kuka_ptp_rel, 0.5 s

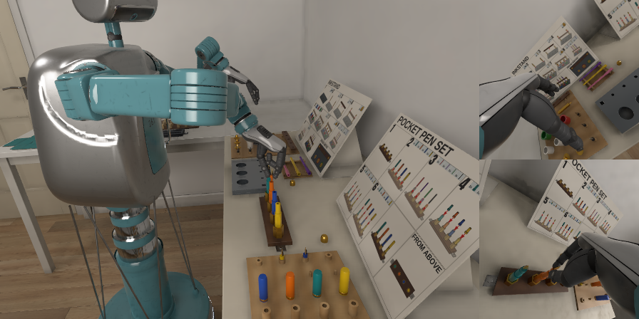R joints 102 37 -107 123 -128 94 -61, 473 -170 121, 0 0 -100, 87 -50 0, 0, tips 15 36 124, 16 55 125, 7 45 62. L joints 51 48 -23 143 52 -115 56, 409 238 225, 0 0 -100, -100 0 0, 96, tips 15 12 123, 21 -106 124, 4 -106 125. Torso joints 288. Base. Camera 388 -909 492, 0 92 -40, 100 -3 -7

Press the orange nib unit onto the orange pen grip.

R: PTP_REL {A1 -0.08, A2 0.12, A3 -0.05, A4 0.26, A5 -0.11, A6 0.07, A7 0.14}
R: GRIP(0.5)
